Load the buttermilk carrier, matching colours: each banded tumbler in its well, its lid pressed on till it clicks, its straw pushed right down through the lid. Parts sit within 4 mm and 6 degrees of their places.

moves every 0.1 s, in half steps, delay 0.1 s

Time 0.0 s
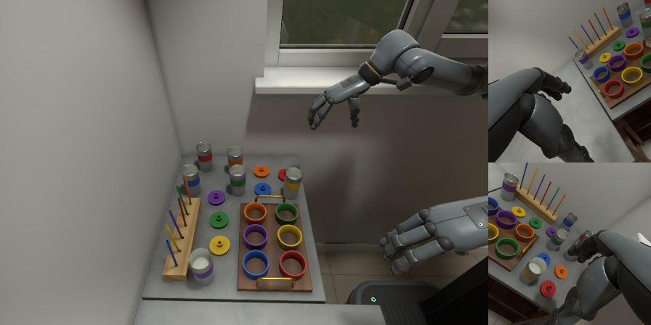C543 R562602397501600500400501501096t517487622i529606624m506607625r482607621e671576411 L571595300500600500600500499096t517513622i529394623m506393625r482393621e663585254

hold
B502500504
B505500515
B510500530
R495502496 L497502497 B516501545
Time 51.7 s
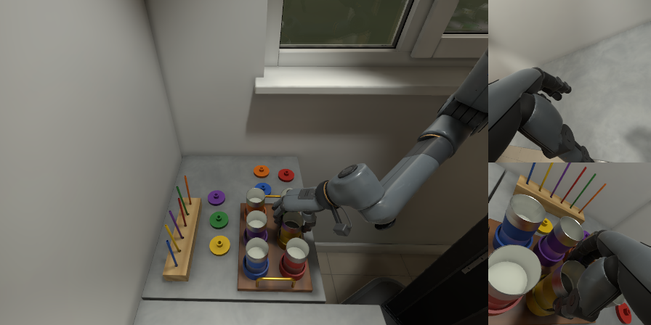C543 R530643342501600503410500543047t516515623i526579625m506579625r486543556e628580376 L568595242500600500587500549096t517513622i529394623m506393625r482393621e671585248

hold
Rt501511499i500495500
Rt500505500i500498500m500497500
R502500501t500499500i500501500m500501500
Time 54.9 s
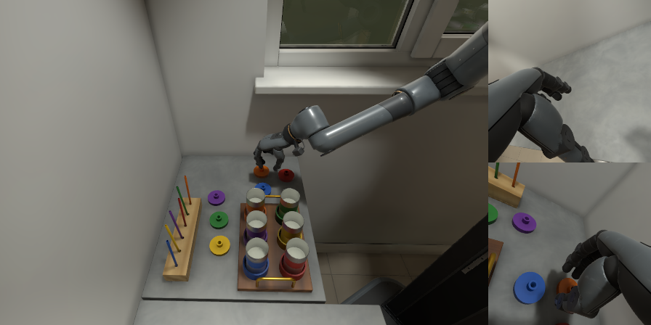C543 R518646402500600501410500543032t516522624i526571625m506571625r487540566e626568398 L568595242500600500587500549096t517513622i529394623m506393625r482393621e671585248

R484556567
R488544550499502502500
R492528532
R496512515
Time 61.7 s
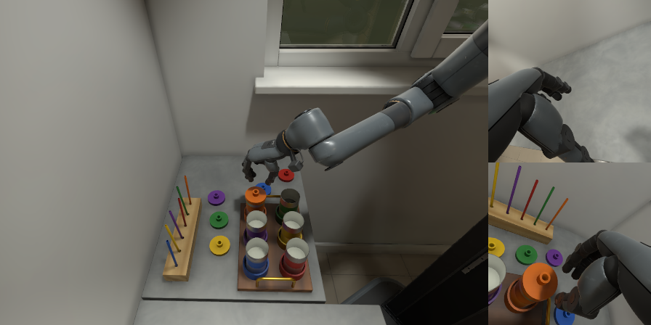C543 R510629372500600502409499540032t517522623i526570625m506571625r487540563e616574392 L568595242501600500587500549096t517513622i529394623m506393625r482393621e671585248

R516562569500488500500
R510576557500488500500r500500502
R509584549499490502500
R508582540499490502500
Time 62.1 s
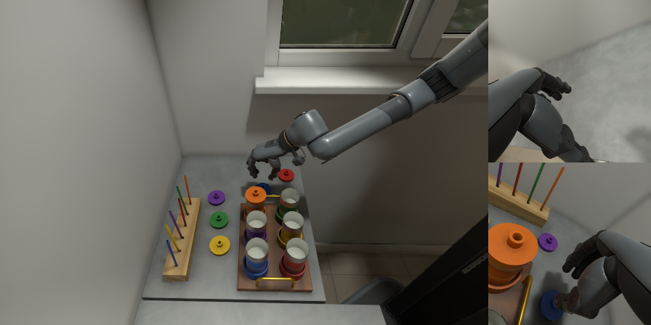C543 R513642386500600501405500532032t517522623i526571625m506571625r487540566e621570397 L568595242500600500587500549096t517513622i529394623m506393625r482393621e671585248

R508574532500492500500e488504498 L501500498
R504556524500494500500
R502538517
R501518508
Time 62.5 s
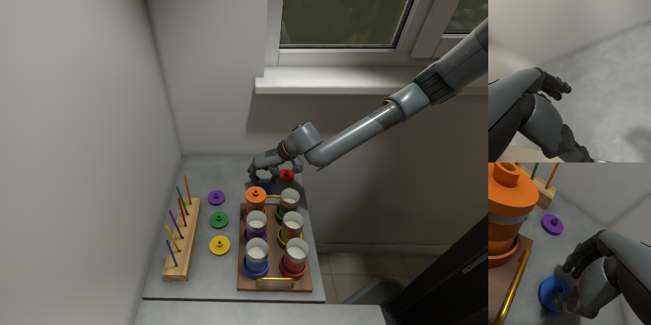C543 R514657393500600500404500527032t517522623i526571625m506571625r487540567e619571397 L568595242500600500587500549096t517513622i529394623m506393625r482393621e671585248

L500500500
hold
hold
R500512500t500502501i500497500m500496500
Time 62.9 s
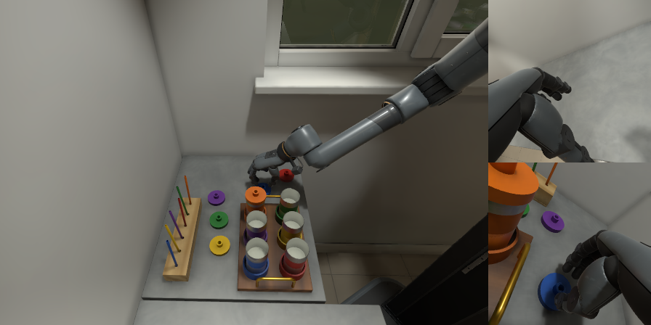C543 R514658393500600501404500527032t517522623i526571625m506571625r487540567e618571396 L568595242500600500587500549096t517513622i529394623m506393625r482393621e671585248

R502526501t500504501i499495500m500494500
R500530500t500505500i499495500m500494499
R500524500t500506500i499494500m500494500
R500514500t500506500i499494500m500494500
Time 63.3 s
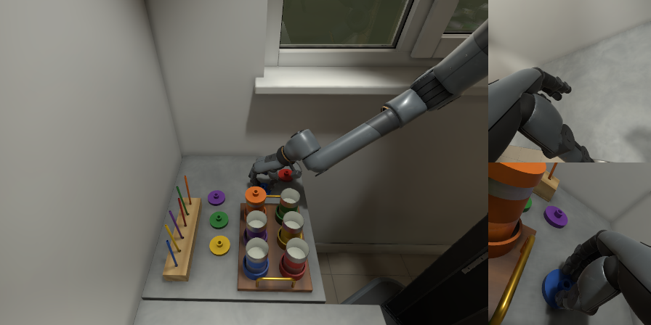C543 R514663394500600501404500527023t517526624i525566625m506565625r487540567e617573394 L568595242500600500587500549096t517513622i529394623m506393625r482393621e671585248

Ri499494500m500495500 L500500500
Rt500506500i499494500m500494500
Rt500507499m500499499
R500504500t500507499i500499499
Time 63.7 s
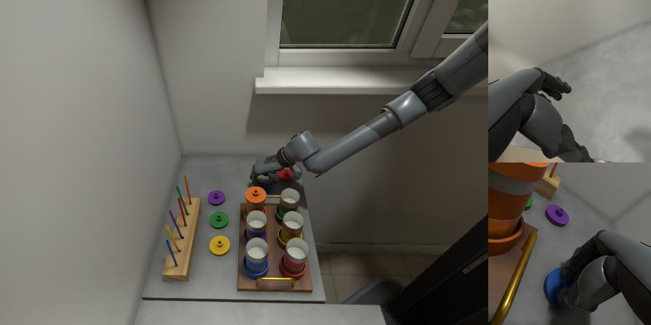C543 R514664393500600501404499527013t516530624i525560625m506560625r487540567e617574393 L568595242500600500587500549096t517513622i529394623m506393625r482393621e670585248

Rt501506498i500497498m500497498
Rt501510497i500494498m500494498r500500497
Rt502513496i499492498m500491497
R500500500r500500497
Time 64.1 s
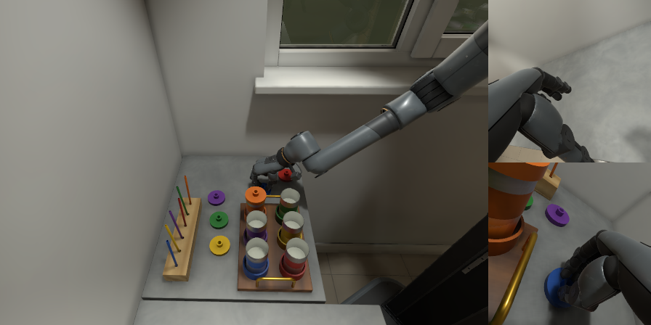C543 R515664393500600501404500527010t516533624i525558625m506560625r487540565e617574393 L568595242500600500587500549096t517513622i529394623m506393625r482393621e670585248

R501488498t502513496r500500497
R504472495r500500497
R510446488500498500500t501509497i500496498m500495498r500500497
R518426478500496500500r500500497
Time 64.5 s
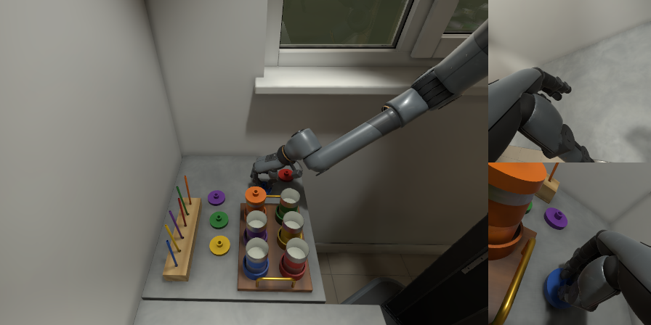C543 R515660393500600500404500527009t517533624i524557625m506559625r487540562e618573394 L568595242501600500587500549096t517513622i529394623m506393625r482393621e670585248

R518412468500496500500t500510497e533466535
R519404461500496500500t500511497i500495499m500494498r500501497e532464534
R516404451500494500500t501513496i500494498e526468529
R513410443500494500500m500493497
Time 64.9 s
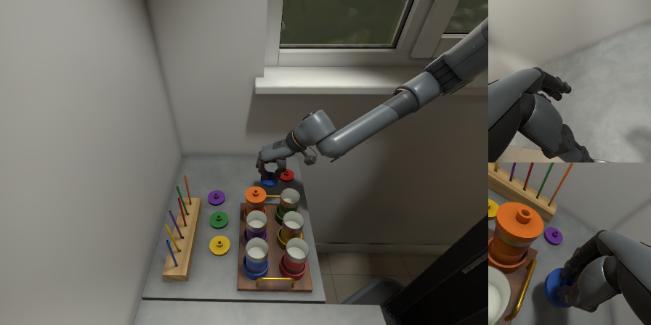C543 R519640385499600501403499524009t517533623i524558624m506559625r487541558e625566401 L568595242500600500587500549096t517513622i529394623m506393625r482393621e670585248

R504420429500494500500r500501499
R496434417498492499500t501513496
R485454405498492499500r500501499
R477476399500494500500
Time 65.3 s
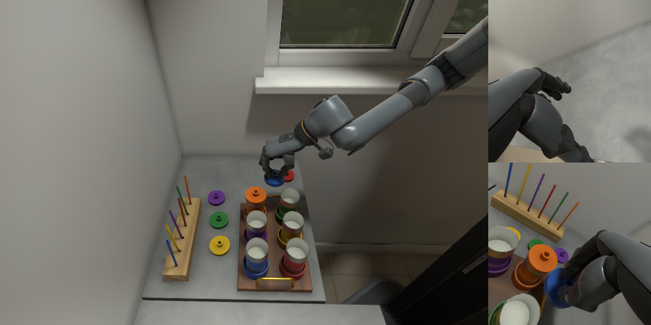C543 R520624369499600500402499519009t517533623i524557624m506559625r487542557e626564403 L568595242500600500587500549096t517513622i529394623m506393625r482393621e670585248

R469494395500494500500e440538466
R465506397498494499500
R463514397498494499500
R464520398500494500500
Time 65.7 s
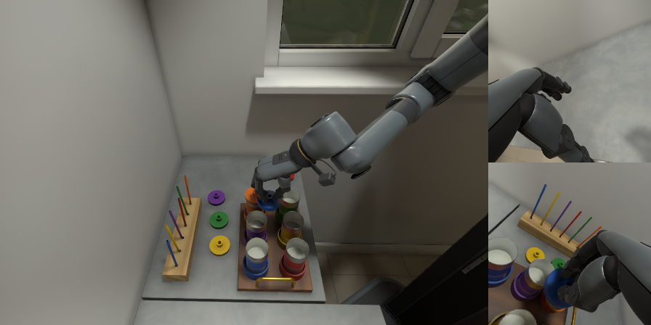C543 R513624347500600500401500515009t517533623i524557624m506559625r486542556e614572396 L568595242500600500587500549096t517513622i529394623m506393625r482393621e670585248

R469522402500494500500t500509498i500497499m500495498r500501500
R474522409500494500500t500511497i500496499
R481518428t500512497i500495499m500494498
R489512453m500494497
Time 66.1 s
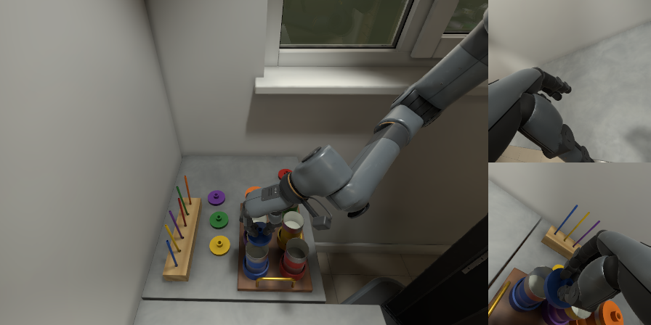C543 R507628326500600501401500510009t516532624i524557624m506559625r486543556e602579383 L568595242500600500587500549096t517513622i529394623m506393625r482393621e670585248

R496504479m500493497
Rt501512496
hold
R500500500
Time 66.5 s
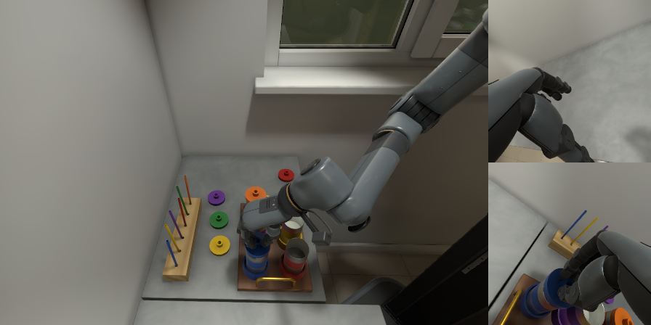C543 R506629322500600501401500510009t516533624i524557625m506559625r486543556e599581378 L568595242500600500587500549096t517513622i529394623m506393625r482393621e670585248

R498502499t501513496i500494498
R498508499499500502500
R500514500497500503500
R502518501
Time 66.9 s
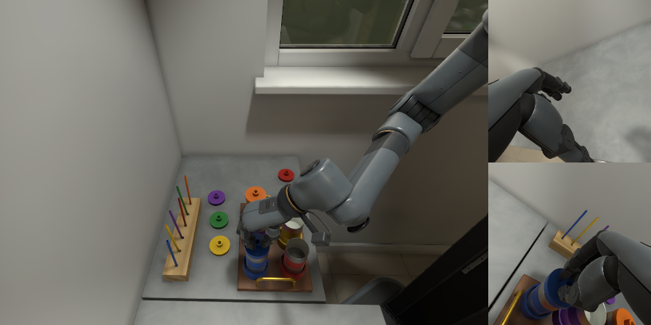C543 R505630322499600500401499510009t516533623i524557625m506559625r486543556e599581378 L568595242501600500587500549096t517513622i529394623m506393625r482393621e670585248

R502520501e499498504
R500522500
R500524500
R502532501
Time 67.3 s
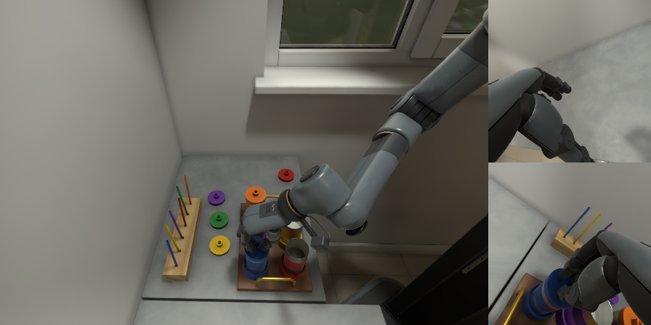C543 R506634322498600499401498510008t516533623i524557625m506559625r486543556e599580378 L568595242500600500587500549096t517513622i529394623m506393625r482393621e670585248

R502538501
R500540500
R499538502
R499530502
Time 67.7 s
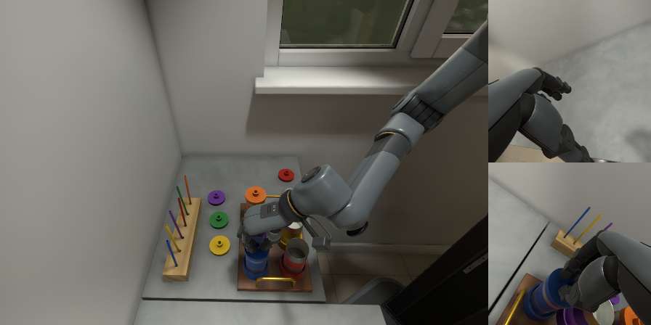C543 R506634322497600499401497510008t515533623i524557625m506560625r486543556e599581378 L569595242500600500587500549096t517513622i529394623m506393625r482393621e671585248

R499522502501500498500
R500514500
R502506501
hold
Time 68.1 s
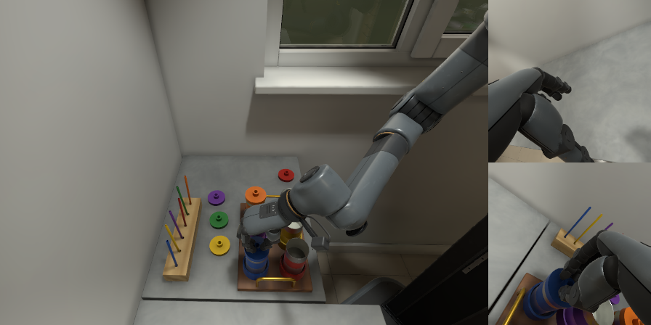C543 R506634322498600499401498510008t515533623i524557625m506559625r486543556e599581378 L568595242500600500587500549096t517513622i529394623m506393625r482393621e671585248

R500506500
R502506501
hold
Rt502510498i500496499m500494498
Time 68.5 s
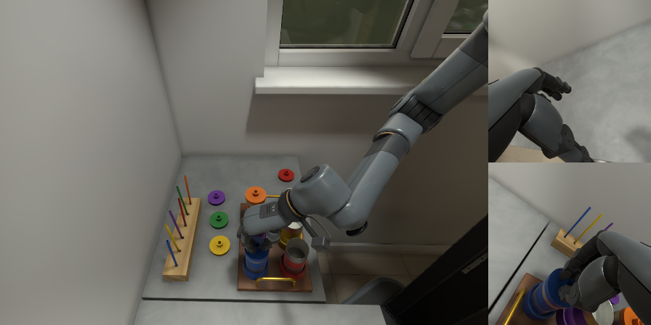C543 R506634322498600499401498510008t516533623i524557625m506559625r486543556e600581378 L568595242500600500587500549096t517513622i529394623m506393625r482393621e670585248

R499504502t501503499i500499499m500498499
Rt500499500i500501500m500501500
R500502500t500498500i500501500
R502498501t500498500i500502500m500502500
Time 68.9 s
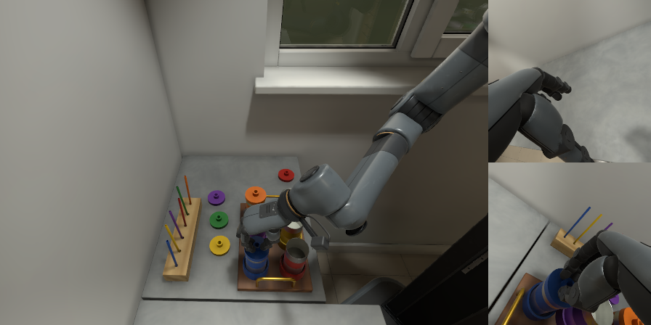C543 R505634322498600499401498510010t516532623i524558625m506560625r486543556e600581378 L568595242500600500587500549096t517513622i529394623m506393625r482393621e670585248

R502484501t500497500i500502500m500502500
R497466503500498500500t500494500i501508500m500506500r500499502
R487456510500492500500t500491500i501512500m500510500r500499505
R474462520500488500500t501494500m500508500r500499505
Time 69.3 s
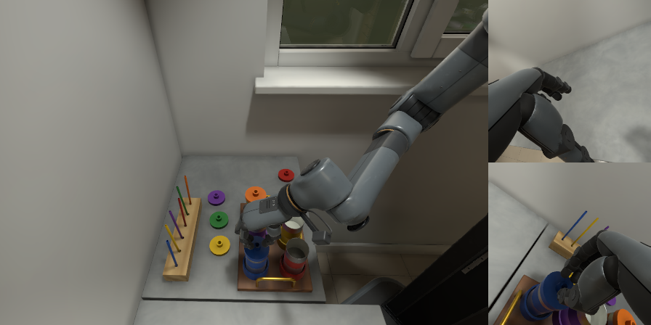C543 R505629323498600499400498509019t516528623i525563625m506565625r486543557e600580379 L568595242501600500587500549096t517513622i529394623m506393625r482393621e670585248

R452484533500482500500r500499505
R436512543501476498500t501499500r500499505
R432542545501470498500r500499504
R437566539500468500500r500499503e453474523
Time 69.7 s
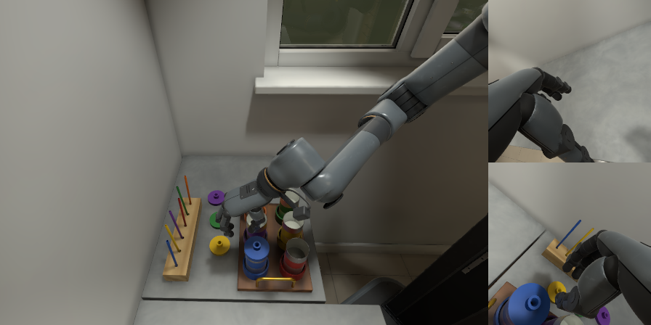C543 R494628330499600500400499493032t517523623i526571625m506571625r487541564e593577384 L568595242500600500587500549096t517513622i529394623m506393625r482393621e670585248

R448582532500466500500r500499502
R457590527500468500500
R467590525500472500500
R477584522502476501500
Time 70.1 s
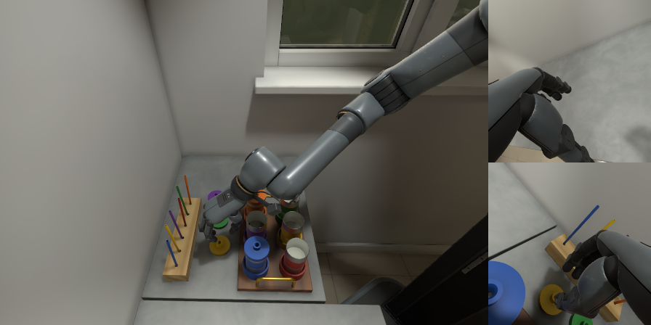C543 R483646337500600500405500470032t517523623i526571625m506571625r487540567e583572387 L568595242500600500587500549096t517513622i529394623m506393625r482393621e670585248

R485564519502482501500
R491542514500490500500
R496520507
hold
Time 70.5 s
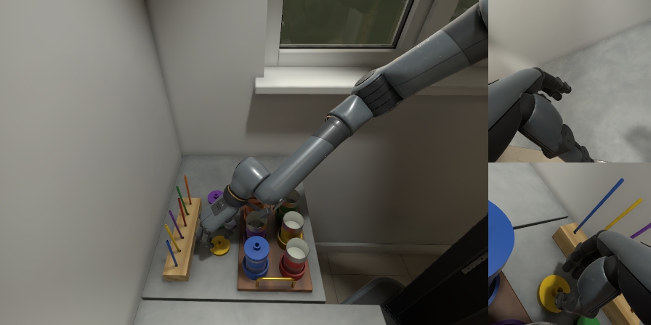C543 R480658341500600500409500459032t517523623i526571625m506571625r487540567e575570383 L568595242500600500587500549096t517513622i529394623m506393625r482393621e670585248

hold
hold
hold
hold
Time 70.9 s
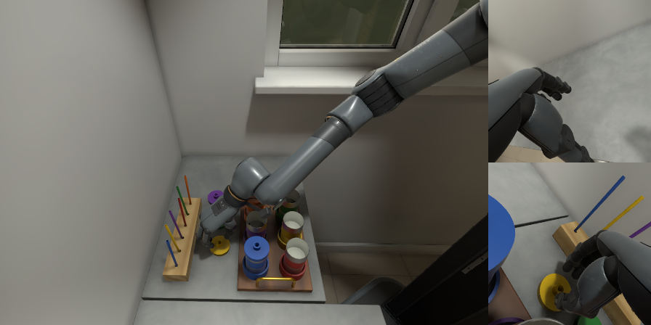C543 R480658341500600500409500459032t517523623i526571625m506571625r487540567e575570383 L568595242500600500587500549096t517513622i529394623m506393625r482393621e670585248

R500514500t500504500i500495500m500494499
R502526501499498502500
R503528500t500504500i500495500m500494500
R502524501t500503500i500495500m500495500
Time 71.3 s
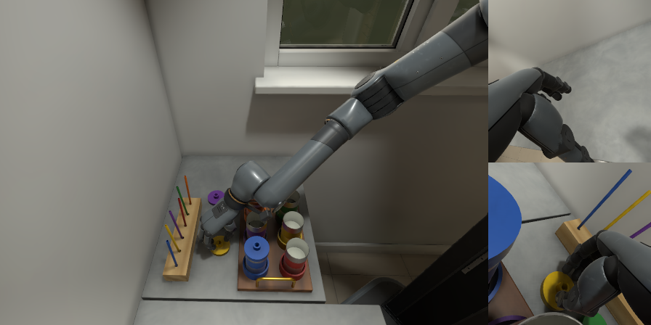C543 R480662341499600500409499459024t517526623i525567625m506566624r487540567e575571381 L568595242500600500587500549096t517513622i529394623m506393625r482393621e670585248

R500516500t500503500i500495500m500496500
Rt500503500i499495500m500495500
Rt500504500i499495500m500495500
Rt500504500i499495500m500495500
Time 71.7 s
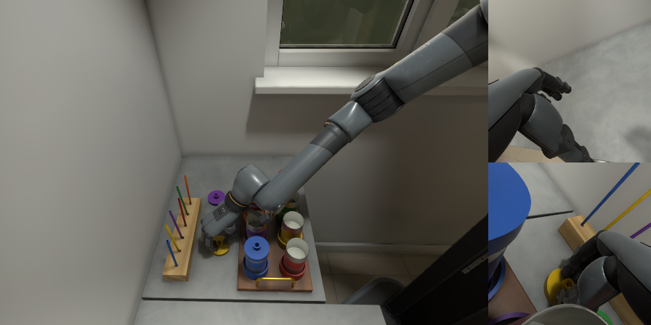C543 R480664341499600500409499459017t517528623i525562625m506561625r487540567e574571379 L568595242500600500587500549096t517513622i529394623m506393625r482393621e670585248

Rt500505500i500496500m500500499
Rt500505500m500501500
Rt500506500
Rt501504499i500497499m500496499
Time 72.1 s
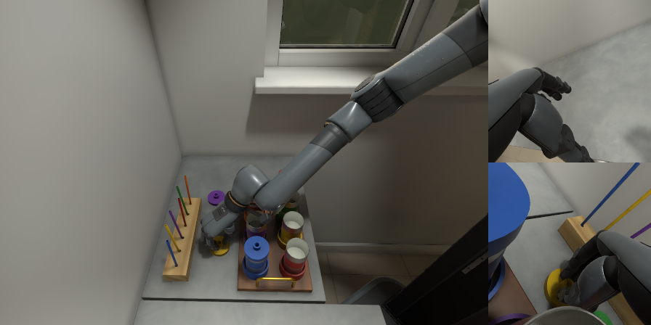C543 R480664341499600500409499459012t517531624i524558625m506561625r487540567e574571379 L568595242500600500587500549096t517513622i529394623m506393625r482393621e670585248

R500500500t501508497i500494498m500493497r500500497
R500486500t501512496i499492497m500491496
R500466500t501512496r500500497
R504438498m500493498r500500497
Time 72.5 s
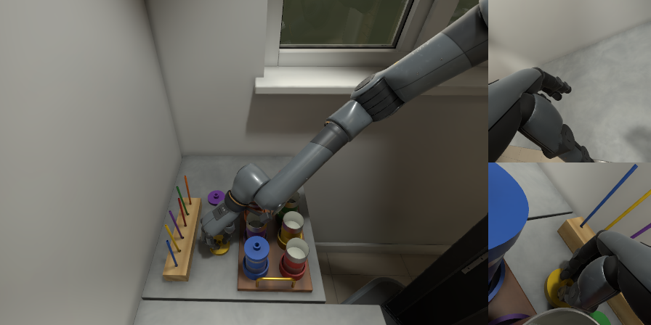C543 R480662341499600500409499459009t517532623i524556624m506558624r487540564e575571380 L568595242501600500587500549096t517513622i529394623m506393625r482393621e670586248

R509418495t501513496r500500497
R515406491r500500497
R520404488
R529404487m500493497r500500497
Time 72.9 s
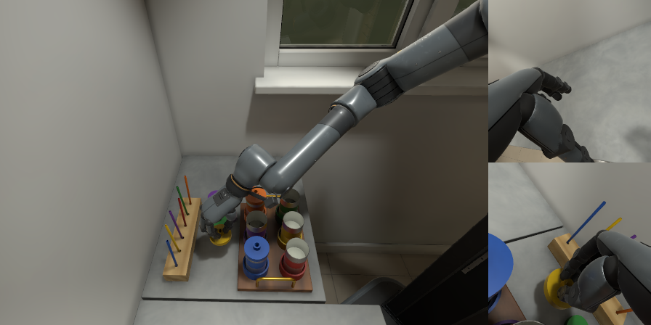C543 R483644339499600500409499459008t517532623i524556624m506558625r487540561e578568390 L568595242500600500587500549096t517513622i529394623m506393625r482393621e670585248

R539410488
R554424490501500498500
R572440494r500501499e541476544
R585466500
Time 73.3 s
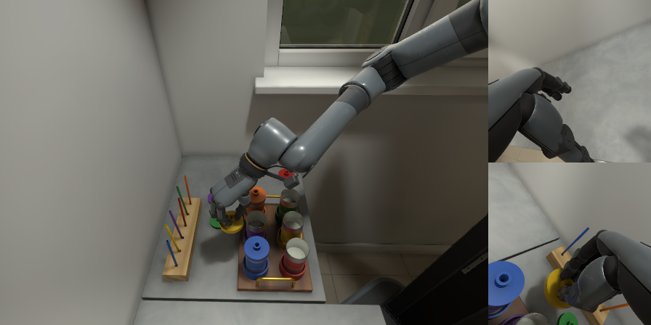C543 R492626337499600500409499459008t517532623i524556624m506558625r487540558e584563399 L568595242501600500587500549096t517513622i529394623m506393625r482393621e670585248

R596490506
R600512510r500501499
R598520513
R591524515
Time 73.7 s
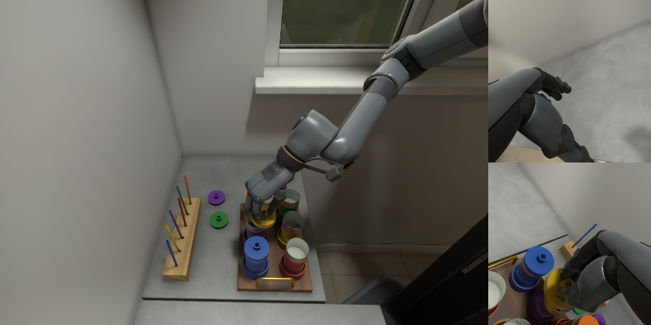C543 R513625339499600500409499459008t517532623i524556624m506558625r487541557e599560407 L568595242501600500587500549096t517513622i529394623m506393625r482393621e671585248

R583524516
R562520512
R539514509
R519508505
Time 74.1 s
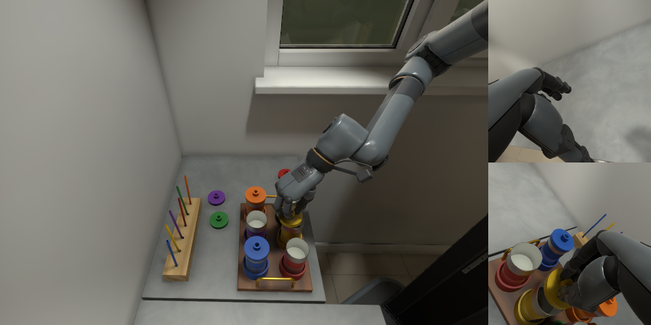C543 R529629342499600500409499459008t517532623i524556624m506558625r487542557e615559409 L568595242500600500587500549096t517513622i529394623m506393625r482393621e670585248

hold
hold
hold
R501508498
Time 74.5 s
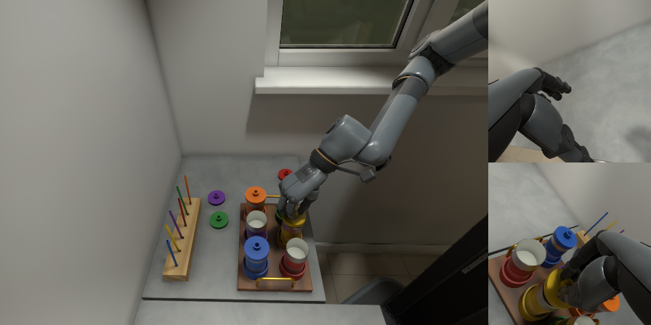C543 R530629342499600500409499459008t517532623i524556624m506558625r487542557e618559410 L568595242501600500587500549096t517513622i529394623m506393625r482393621e671585248

R503516497
R501518496
R500520497
R500522500
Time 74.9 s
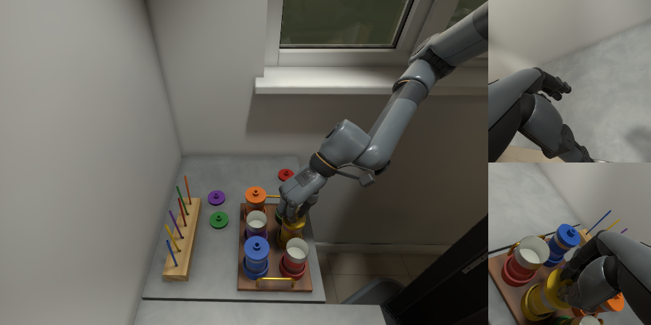C543 R530633341500600500409500459008t517532623i524556624m506558625r487542557e618560408 L568595242500600500587500549096t517513622i529394623m506393625r482393621e671585248

R500524500
R502532501
R502538501
R500540500
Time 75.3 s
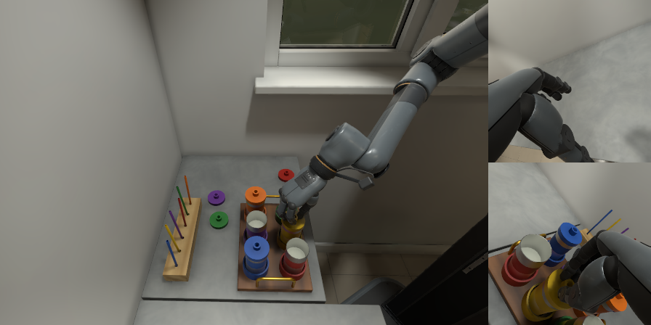C543 R530634341499600500409499459008t516532623i524555624m506558625r487542557e617561407 L569595242500600500587500549096t517513622i529394623m506393625r482393621e671585248

R499538502
R500530503
R500522503e506502499
R502512501
